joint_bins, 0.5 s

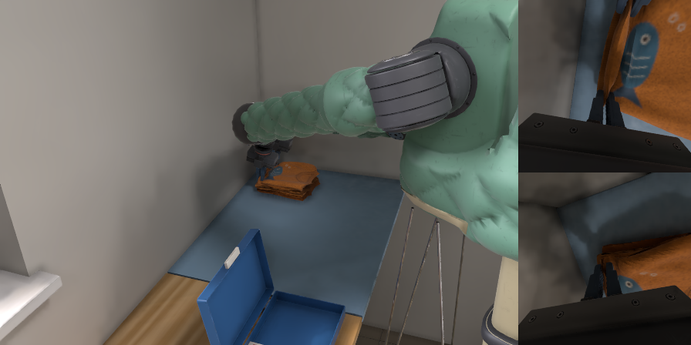R joints 47 14 -32 45 35 -73 -105, 1022 -265 71, 19 9 -98, -88 -43 -21, 8. L joints 69 -2 -105 44 -107 53 -10, 963 -140 73, 26 -6 -96, -88 -42 -21, 7. Torso joints 947. Base. Camera -432 1033 1008, 68 -57 -45, -66 -75 -5

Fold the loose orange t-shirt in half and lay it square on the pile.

129 127 128 126 128 129 128 19 128 128 128 127 128 128 127 17 128 128 128 128
